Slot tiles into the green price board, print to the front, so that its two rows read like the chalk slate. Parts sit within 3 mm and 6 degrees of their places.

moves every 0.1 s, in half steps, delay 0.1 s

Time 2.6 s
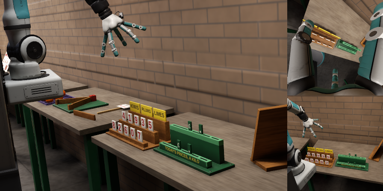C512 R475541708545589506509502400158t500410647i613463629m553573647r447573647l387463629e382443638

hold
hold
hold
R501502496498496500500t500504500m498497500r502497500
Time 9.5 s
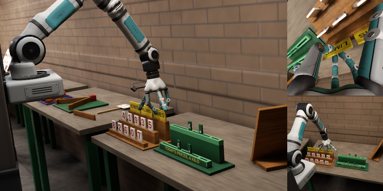C512 R507617698509599489586497552019t500482647i613464630m510514647r490514647l387464630e444476673

hold
Rt500506500m497496500r503496500
Rt500506500m497496500r503496500
Rt500506500m497496500r503496500
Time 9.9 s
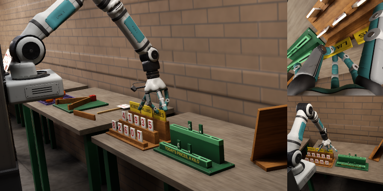C512 R507617698509599489586497552009t500488647i613464630m508510647r492510647l387464630e444476673

Rt500502500m496495500r504495500
Rt500506496m496495496r504495496
Rt500514490i497501502m492489491r508489491l503501502
Rt500523483i494502505m488484485r512484485l506502505
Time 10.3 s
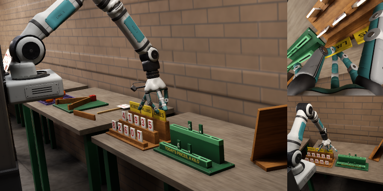C512 R507617698509599489586497552005t500490648i612464630m507508648r493508648l388464630e444476673

R500496498t500523483i494502505m487484485r513483485l506502505
R500488498i494502505m487483486l506502505
R497476497i494502505l506502505
R497460495i494502505l506502505
